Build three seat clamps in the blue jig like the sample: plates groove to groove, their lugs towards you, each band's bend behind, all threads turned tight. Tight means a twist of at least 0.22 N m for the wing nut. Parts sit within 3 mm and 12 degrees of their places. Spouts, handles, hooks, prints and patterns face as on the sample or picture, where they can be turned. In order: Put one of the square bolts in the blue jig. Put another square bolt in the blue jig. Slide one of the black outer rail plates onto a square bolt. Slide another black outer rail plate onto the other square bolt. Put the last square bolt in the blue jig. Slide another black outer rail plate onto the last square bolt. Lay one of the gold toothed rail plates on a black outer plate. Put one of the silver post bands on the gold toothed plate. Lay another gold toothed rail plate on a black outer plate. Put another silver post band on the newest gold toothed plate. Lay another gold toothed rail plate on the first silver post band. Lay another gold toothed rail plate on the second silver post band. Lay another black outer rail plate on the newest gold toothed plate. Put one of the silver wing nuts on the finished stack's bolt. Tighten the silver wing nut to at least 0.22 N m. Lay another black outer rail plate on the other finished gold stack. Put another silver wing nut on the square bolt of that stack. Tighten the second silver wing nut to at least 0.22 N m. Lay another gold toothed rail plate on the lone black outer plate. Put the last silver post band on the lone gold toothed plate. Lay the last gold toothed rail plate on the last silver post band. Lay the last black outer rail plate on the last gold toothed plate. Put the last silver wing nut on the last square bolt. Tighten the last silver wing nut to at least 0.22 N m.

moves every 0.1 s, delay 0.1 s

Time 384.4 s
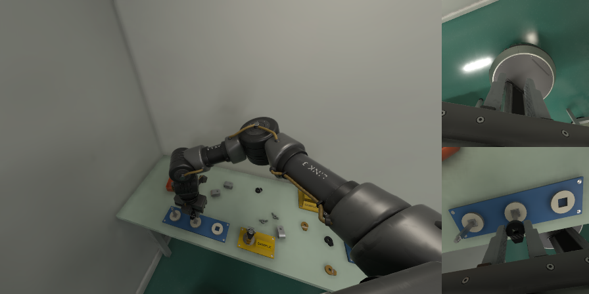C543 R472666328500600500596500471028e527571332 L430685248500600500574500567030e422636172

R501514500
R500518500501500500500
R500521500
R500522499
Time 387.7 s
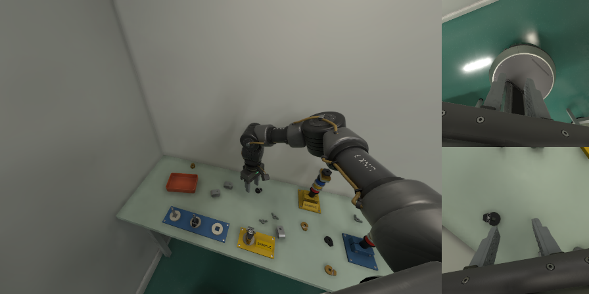C543 R543672367508599486414500449052e574573339 L430685248500600500574500567030e422636172

R514516508500518499500
R505508503500508499500
hold
hold
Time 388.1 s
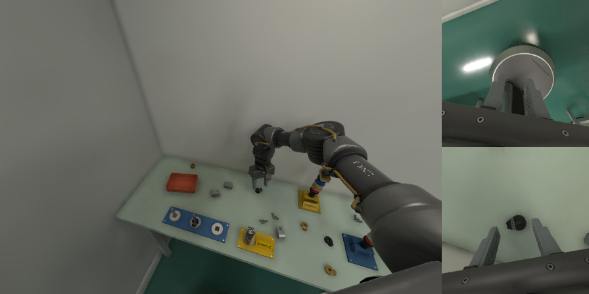C543 R549678370505598483404500471052e573577338 L430686248500600500574500567030e422636171

hold
R500511500500499500500
R500522500500498500500
R500522500
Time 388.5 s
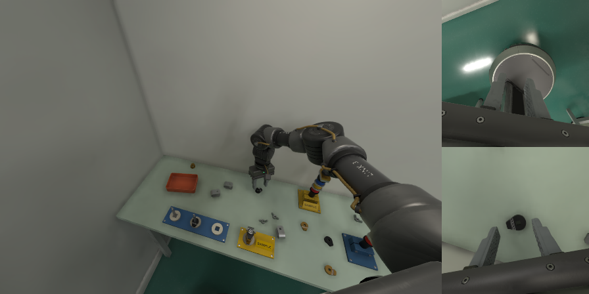C543 R549679370505598483404500471052e572578338 L430686248500600500574500567030e422636172

R500515501500499500460
R500508500500500500460
R499504499500500500460
R500501500500500500464
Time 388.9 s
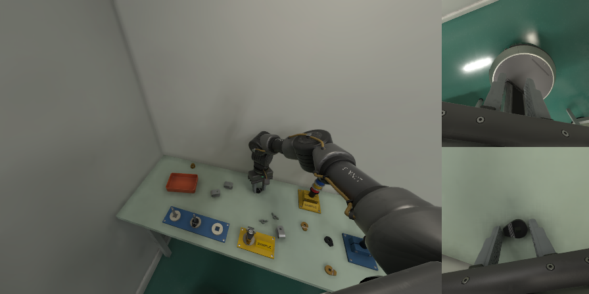C543 R549686370506598483405500469036e568583336 L430686248500600500574500567030e422636172

hold
hold
hold
hold
R497489499500492500500
